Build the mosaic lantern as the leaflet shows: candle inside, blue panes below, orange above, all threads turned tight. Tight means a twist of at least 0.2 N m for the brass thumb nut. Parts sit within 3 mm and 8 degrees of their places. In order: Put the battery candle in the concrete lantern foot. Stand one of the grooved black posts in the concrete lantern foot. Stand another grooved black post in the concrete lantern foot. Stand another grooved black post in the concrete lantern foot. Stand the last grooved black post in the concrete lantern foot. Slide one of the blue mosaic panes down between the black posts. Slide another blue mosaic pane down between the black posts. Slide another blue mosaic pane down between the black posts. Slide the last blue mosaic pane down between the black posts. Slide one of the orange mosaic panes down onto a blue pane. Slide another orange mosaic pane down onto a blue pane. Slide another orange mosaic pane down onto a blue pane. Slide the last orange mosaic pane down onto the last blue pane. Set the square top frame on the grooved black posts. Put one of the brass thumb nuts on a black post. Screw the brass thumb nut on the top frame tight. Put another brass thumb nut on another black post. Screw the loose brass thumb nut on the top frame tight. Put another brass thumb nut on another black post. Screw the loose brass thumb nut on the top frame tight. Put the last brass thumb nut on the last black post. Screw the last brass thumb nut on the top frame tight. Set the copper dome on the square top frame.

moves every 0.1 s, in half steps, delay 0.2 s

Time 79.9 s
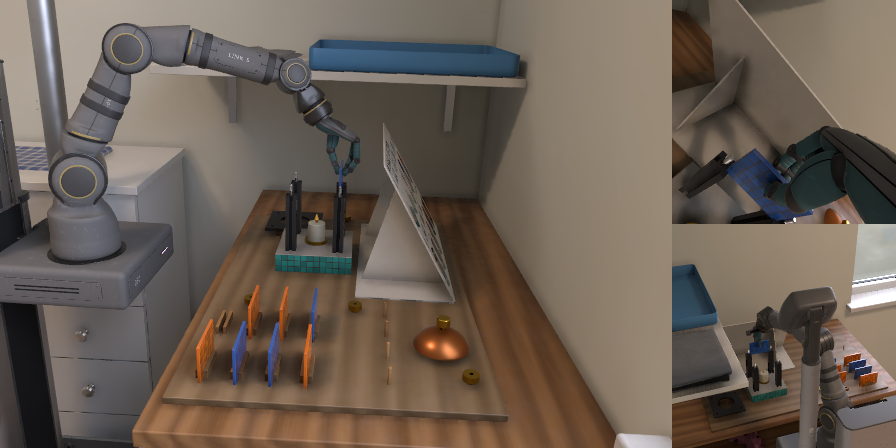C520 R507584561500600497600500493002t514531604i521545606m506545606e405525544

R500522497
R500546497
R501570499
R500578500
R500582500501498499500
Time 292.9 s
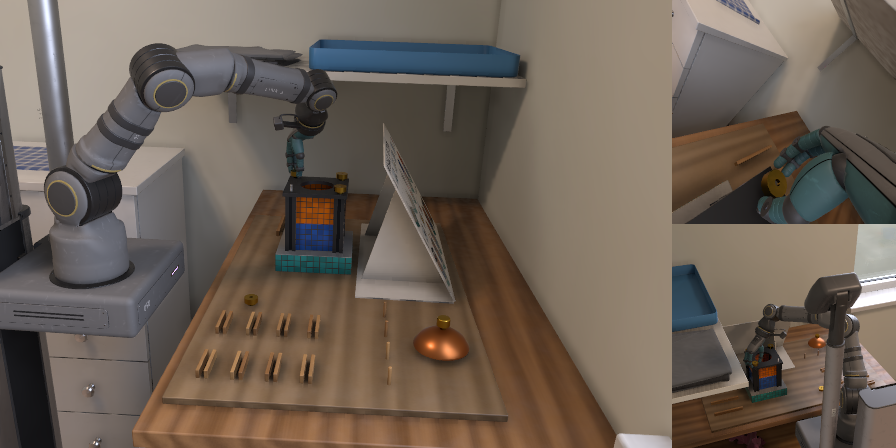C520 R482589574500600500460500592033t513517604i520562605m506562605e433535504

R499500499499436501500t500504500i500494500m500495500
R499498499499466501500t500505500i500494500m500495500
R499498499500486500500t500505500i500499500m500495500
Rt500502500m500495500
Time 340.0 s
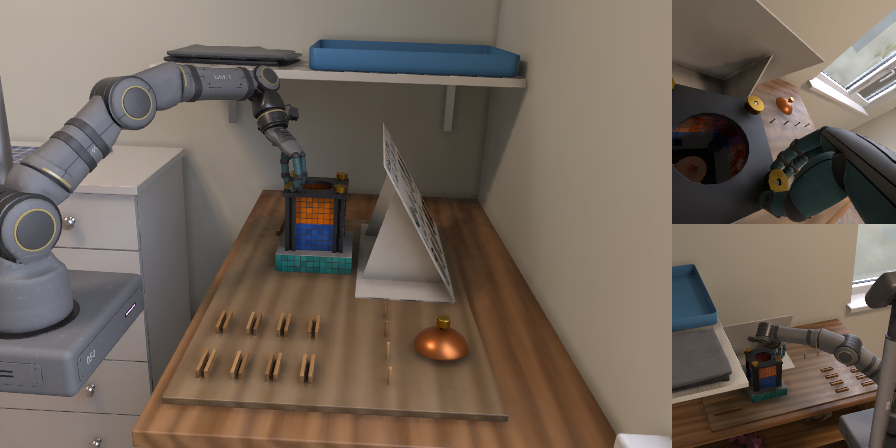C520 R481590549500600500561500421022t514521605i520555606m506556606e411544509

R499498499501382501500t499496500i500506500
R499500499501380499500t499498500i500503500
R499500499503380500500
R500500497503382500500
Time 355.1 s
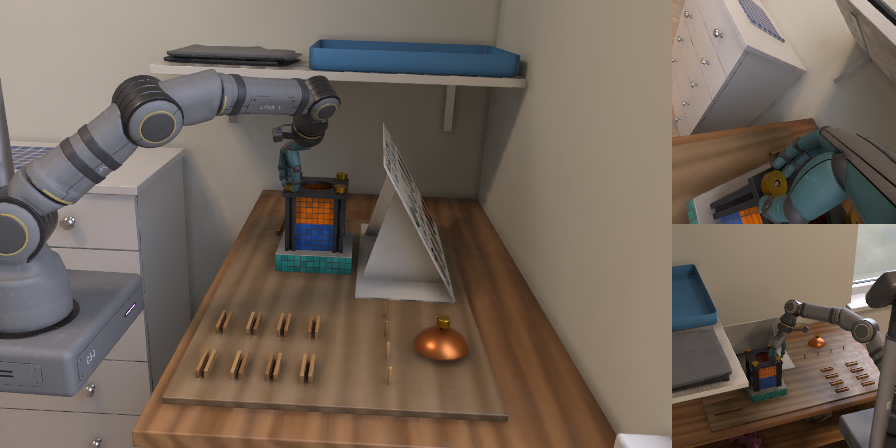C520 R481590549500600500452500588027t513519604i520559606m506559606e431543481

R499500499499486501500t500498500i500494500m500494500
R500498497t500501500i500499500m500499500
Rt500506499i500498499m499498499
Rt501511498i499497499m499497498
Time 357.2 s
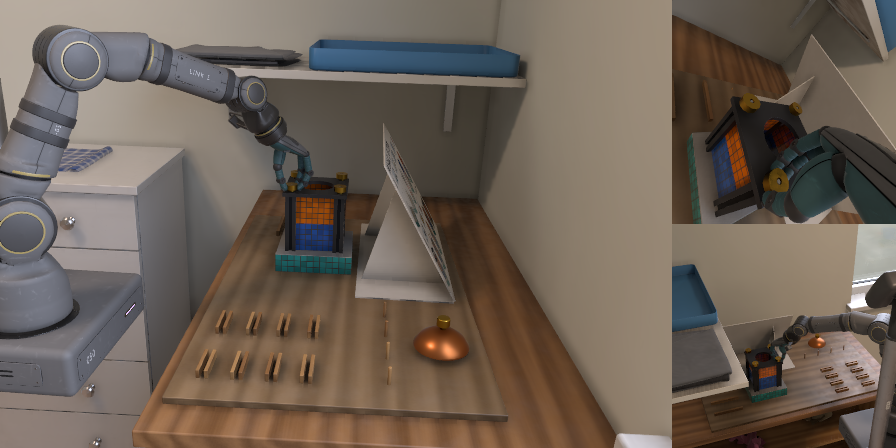C520 R481590549498600500590502544018t512524604i520554605m506554606e402525484

R499496499500544497500
Rt507510498i499493498m499492497
hold
hold
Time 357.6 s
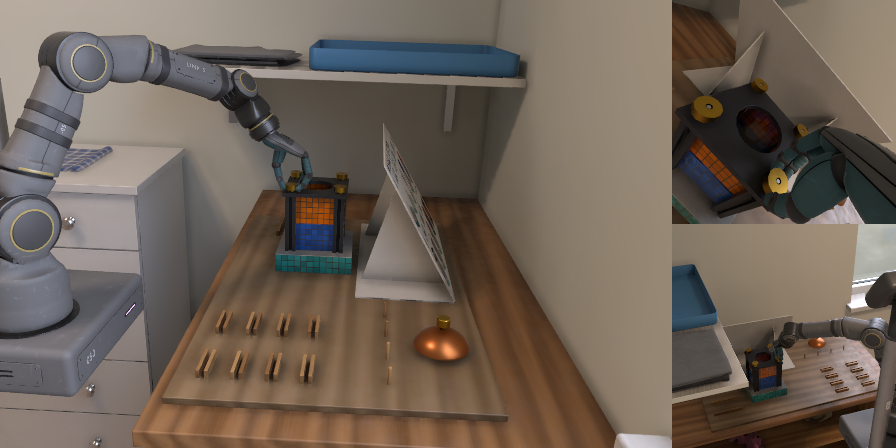C520 R481590549500600500600500495018t509524604i520554605m506554606e401527491

R500498500500518500500t509512497i498491498m500491497
R500498500500536500500t509519494i497488496m500488495
R499498501500556500500t510521493
R499498499500568500500i497488496
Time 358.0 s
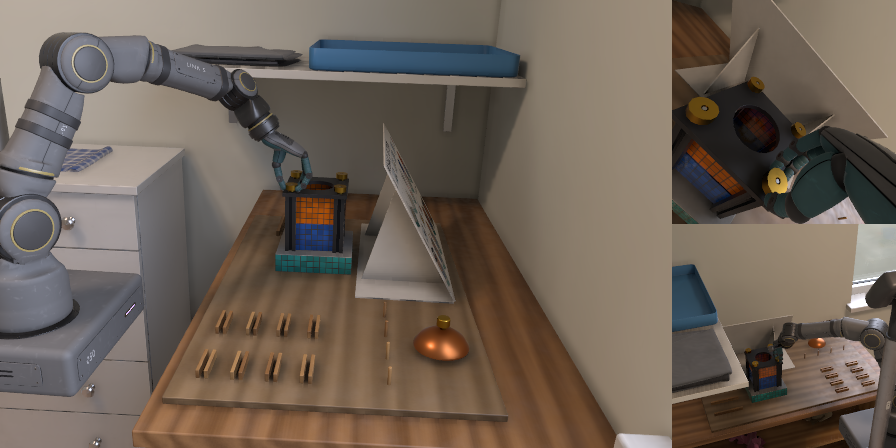C520 R481590549500600500600500491018t509523604i521554605m505554606e402527492

R499498499500574500500
R499498499497576500500
R497498497497568500500m498486494
R497498497500554500500
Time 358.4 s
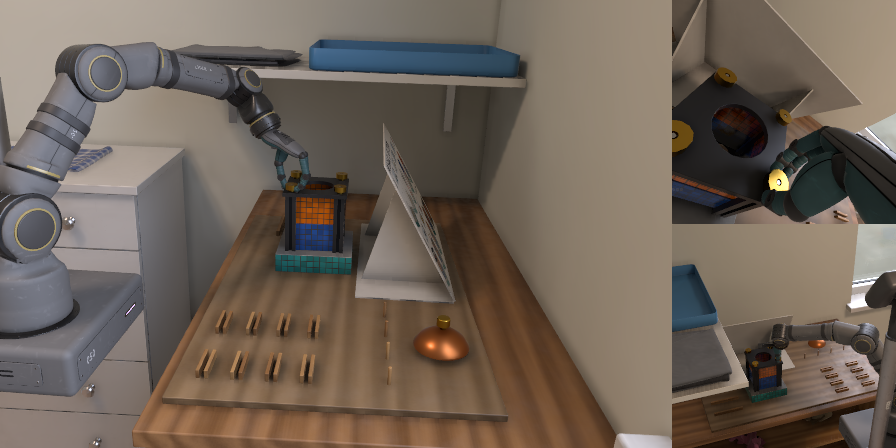C520 R481590549500600501589500454017t513524604i520553605m506555606e404533500

R496498496500534500500
hold
hold
hold
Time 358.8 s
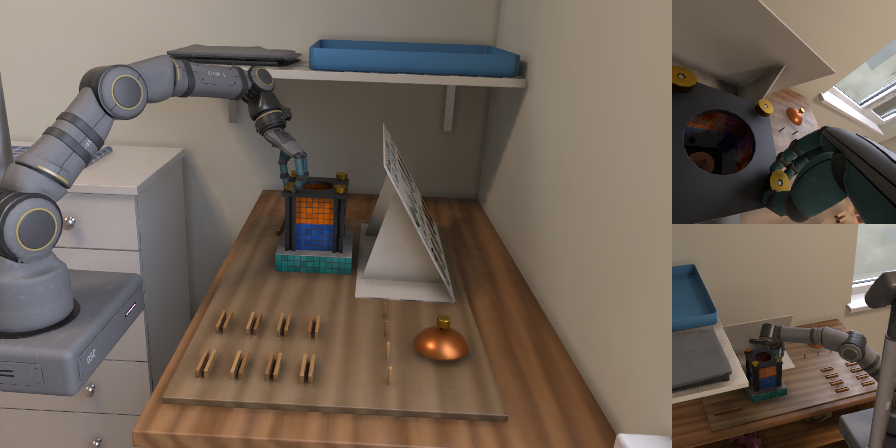C520 R481590549500600500568500426017t511524604i521552605m504554606e409541508

R497498494500500500500t507516495i498491497m501490496
R497498494500492500500t502505499i499497499m500496499
R497498494500472500500t500499500i500501500m500501500
R497498494500446500500t500499500i499502500m499501500
R499498496501416501500t500499500i499502500m500502500
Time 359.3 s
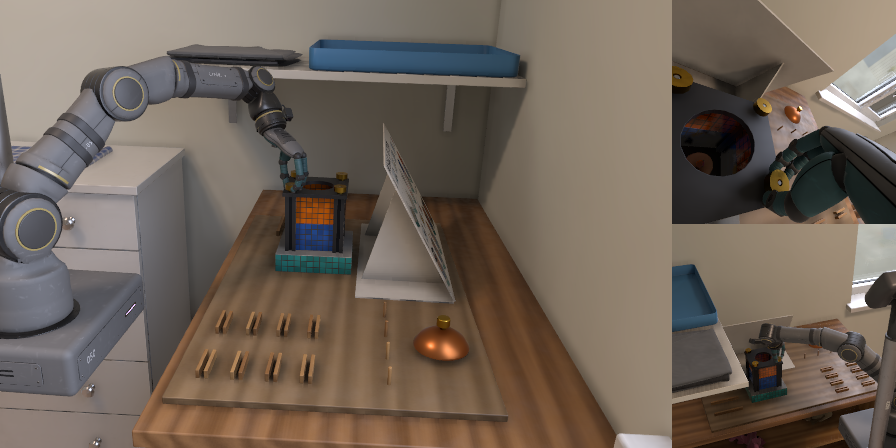C520 R481590549500600500568500427017t511524604i521552605m505554606e409541507

R499498496500392503500t500498500i500502500m500503500
R500500497500380500500t500495500i500506500m500506500
R499500499500376500500t501493500i499508500
R499500499501380501500t501496500i499505500m501504499
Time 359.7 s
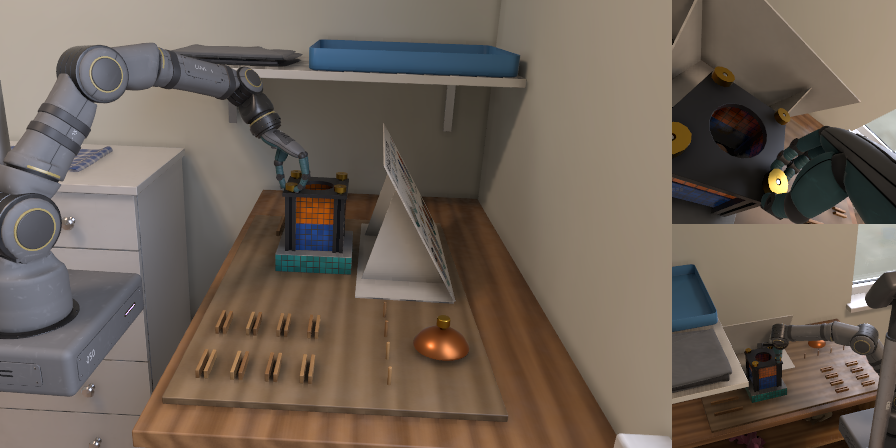C520 R481590549499600500594501466023t512521604i521556606m504557606e403531497

R500498497501386501500t501503500i499496500m502497499
R503496497501400499500t501507500m501494499
R503496497503416497500i500499500m501495500
R504496499504444499500t500505500m500495500
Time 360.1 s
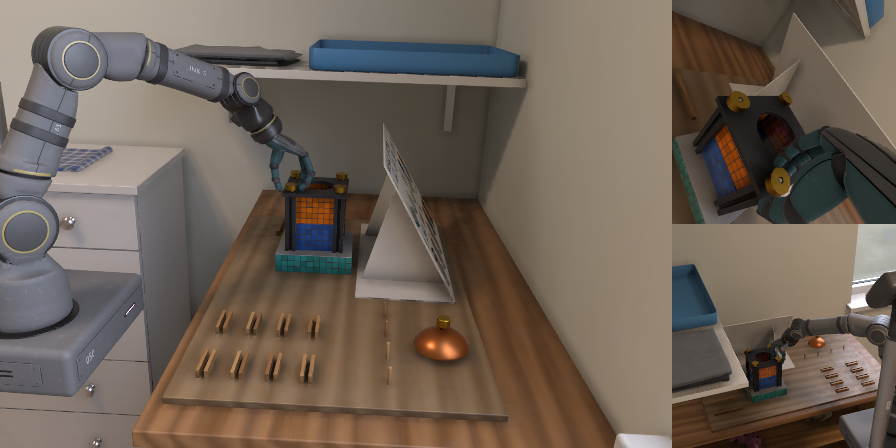C520 R480590549499600499591502541032t512517604i520561606m505561605e402525484

R501498499503470500500t500504500m500501500
Rt499500500i500498500m500499500
Rt500504499i500495499m500498499
Rt500505499i500494499m500496499
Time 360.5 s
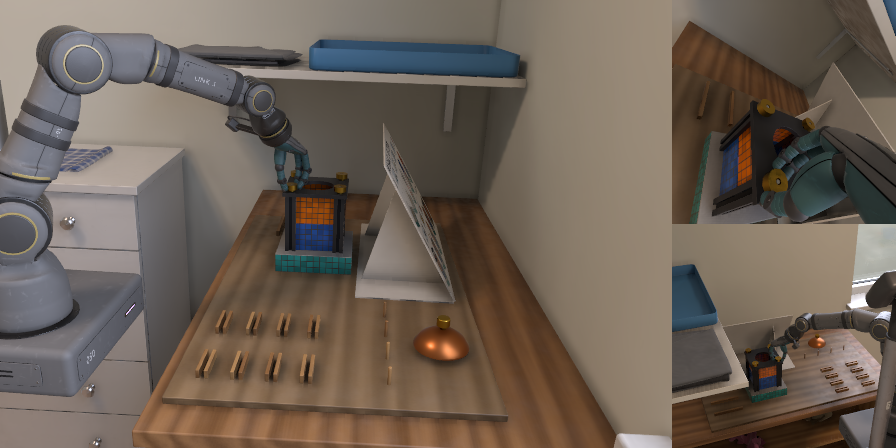C520 R481590549500600500568500574023t513523605i520560606m505556605e406525479

Rt501506499m500496499
Rm500496499
Rt501508498i499496499m500495498
R500500497500514500500t501513496i499494498m500493497
R500500497500530500500t501515495i499493498m500492497
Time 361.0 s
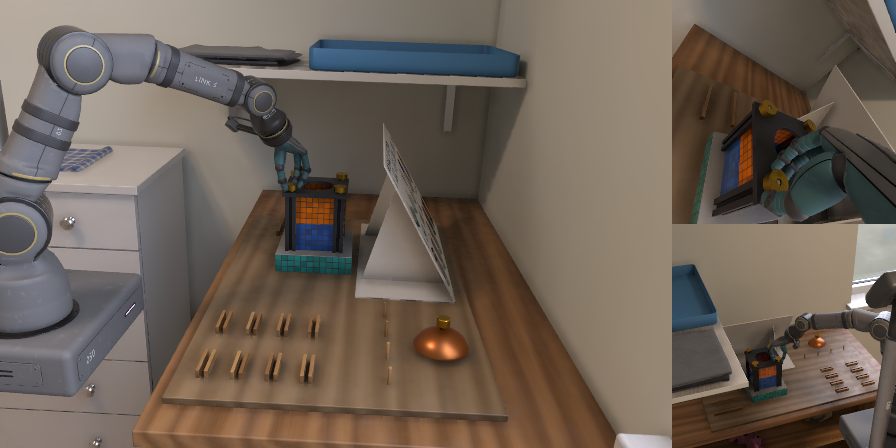C520 R481590549500600500567500574020t513523605i520556605m505556605e406525479

R500498497500550500500
R501498499500564500500t503514496
R501498499500572500500t504516495i498492498m499491497
R501498499500576500500t506518494i498491498m499490496
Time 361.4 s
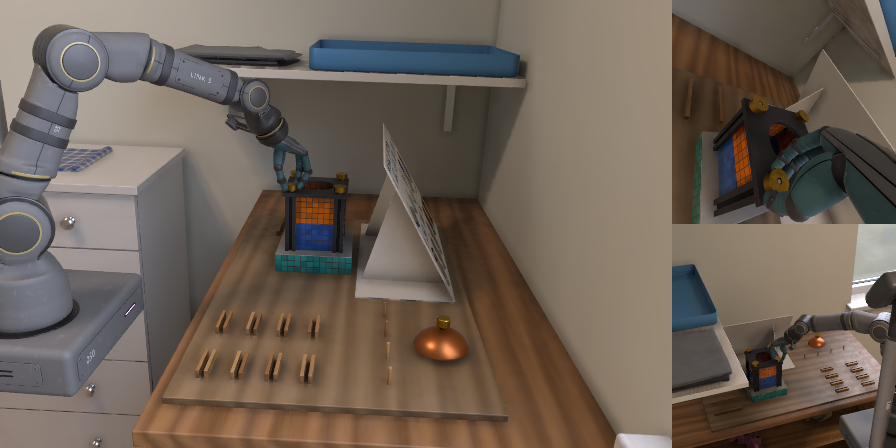C520 R480590549500600500581500558018t511525604i520555605m506555605e404525481

R501498499500568500500t508520493m499488496
R501498499499558499500t510520493i498491497
R503498494499538499500m499487495
hold
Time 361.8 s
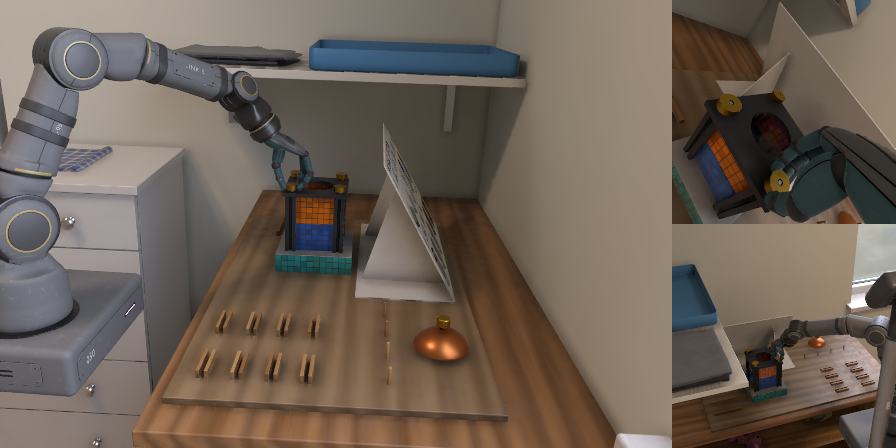C520 R480590550499600500598501518017t510525604i520553605m506556606e401525487

hold
hold
R501498493501516501500
R501498493501530501500
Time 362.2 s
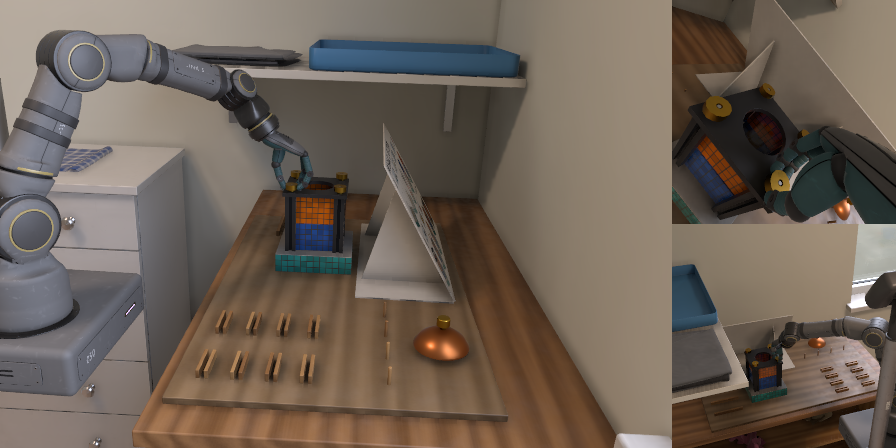C520 R480590550500600499600500506017t510525604i520553605m506557606e401526490

R501500493500546500500t509520493i498493498m499486494
R501500493500554500500
R501498493500552500500
R501498499500542500500i498490497m500490496
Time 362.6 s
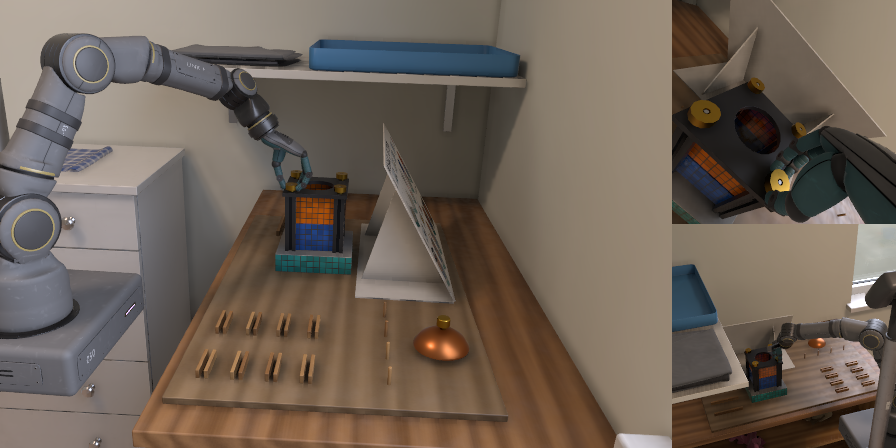C520 R481590549500600500599500487017t510525604i521554605m505555605e402528492

R500500500500526500500
hold
R500500500501504501500t511521492m500491496
hold
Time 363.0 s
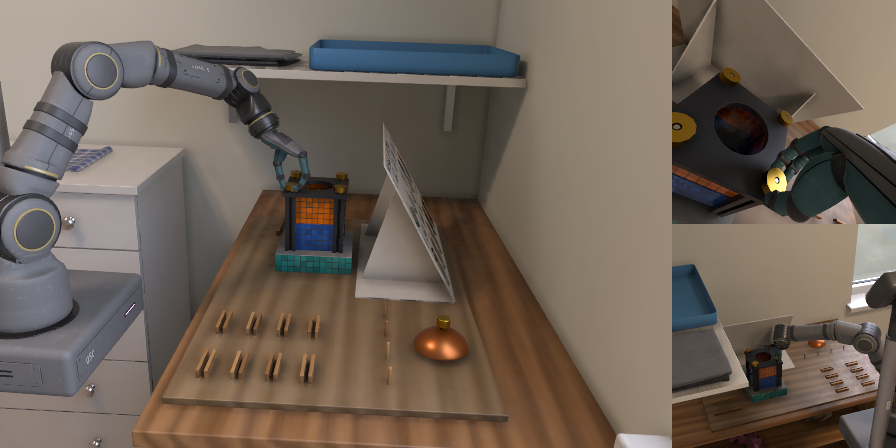C520 R480590549501600499593499464017t510525604i521554605m505553605e403531498

hold
R501500501501490501500t509516495i498492497m500493497
R501498501501482501500t503505499i499497499m500498499
Rt500499500i500501500m500501500
R501498501500492500500t500499500i500501500m500501500
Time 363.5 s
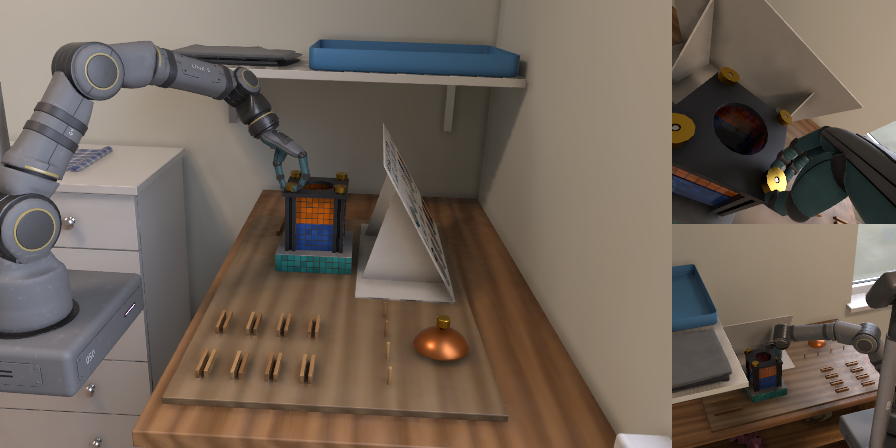C520 R480590549500600500593500464016t510525604i521555605m505553605e403531498

Rt500499500i500502500m500502500
Rt501498500i500503500m500502500
Rt502494500i500506500m500505500
Rt503493500i499504500m500506500
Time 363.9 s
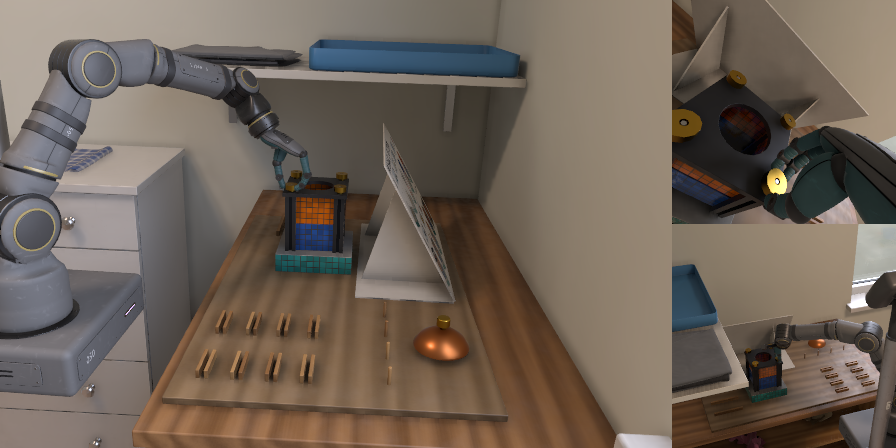C520 R481590549500600500596499471021t509523604i521556605m505556605e403530496

Rt503496500i499503500m500504500
R500500497
R501502496m501500500
hold
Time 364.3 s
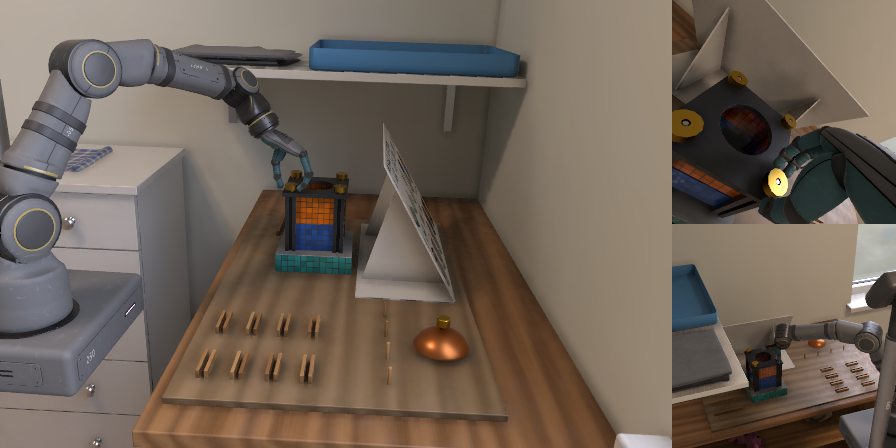C520 R481590549500600500596500471032t512517604i520561605m505561605e403530496

hold
hold
R501474499
R506448492
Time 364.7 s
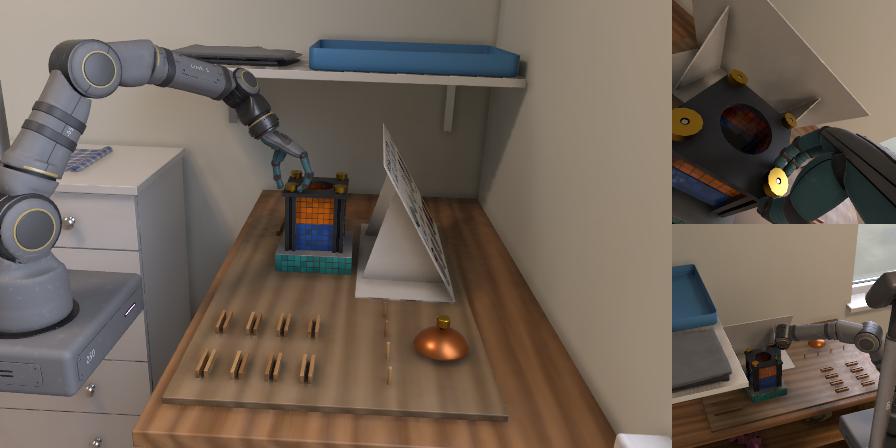C520 R481590549500600500596500471032t512517604i520562605m506561605e403530496

R524432467
R548438441500498500500
R568464418501496501500
R576494407
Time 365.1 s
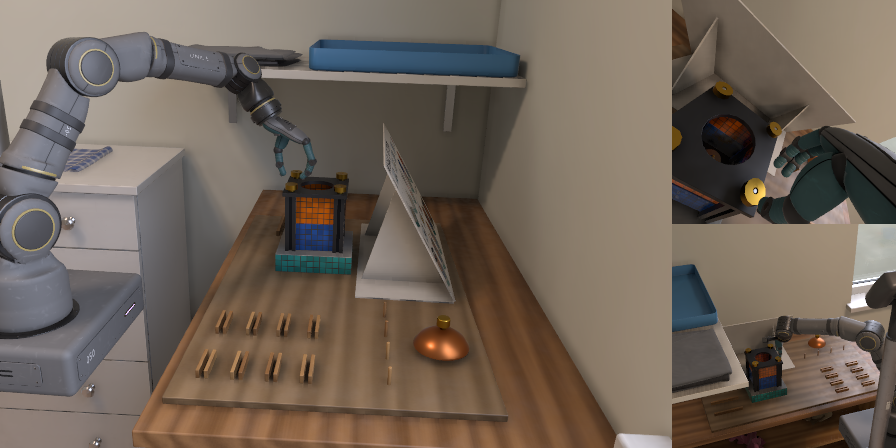C520 R483581546500600500596500471032t513517604i520562605m506561605e403529495

R579518401500496500500
R579532401
R579540404500496500500
R578544405500496500500
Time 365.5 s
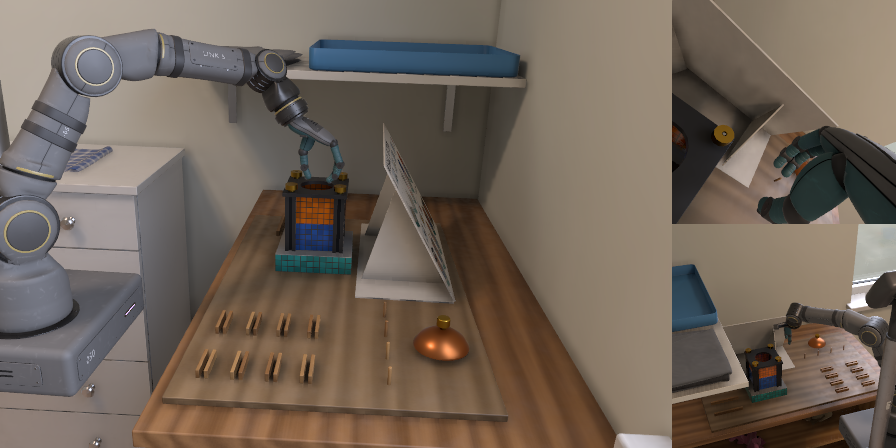C520 R497580529500600500596500474032t513517604i520562605m506561605e406528489

R576548407500496500500
R575550408500496500500
R575552408501496499500
R575552408501496499500
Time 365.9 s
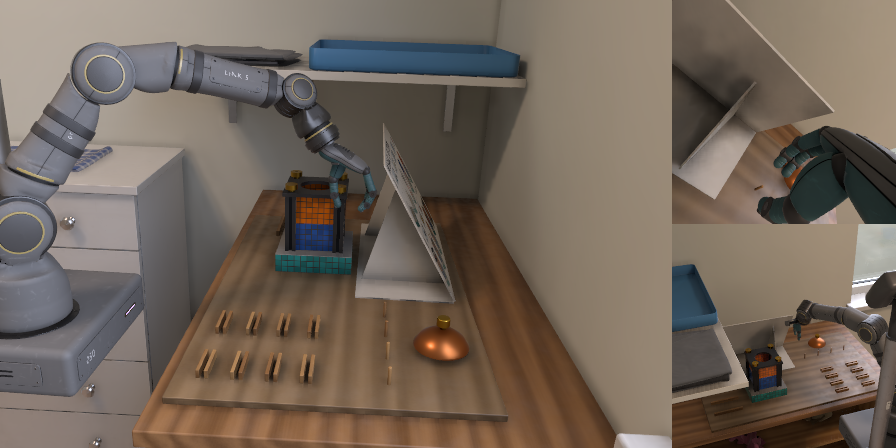C520 R512589512499600500597501476032t513517604i520562605m506561605e413530486

R573554407500496497500
R573554407499496499500
R573552409500496500500
R573552409500496500500
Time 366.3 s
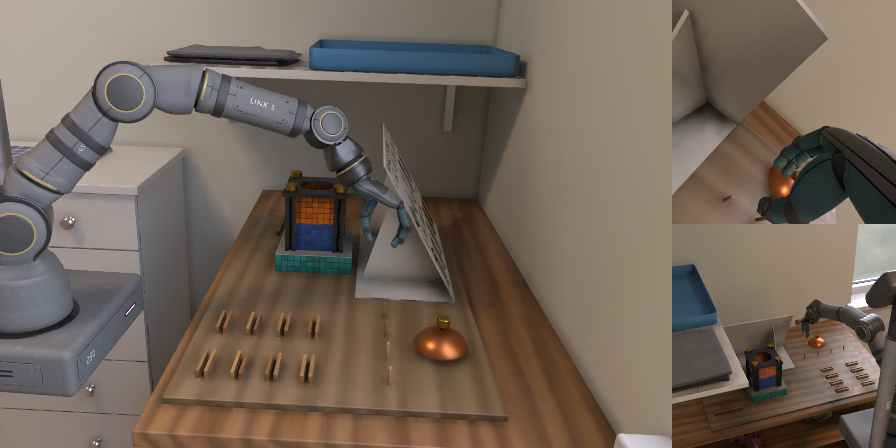C520 R526599495500600500598500479032t513517604i520562605m506561605e423536482

R573552409501496499500
R572552411
R561544425501498499500
R545532443
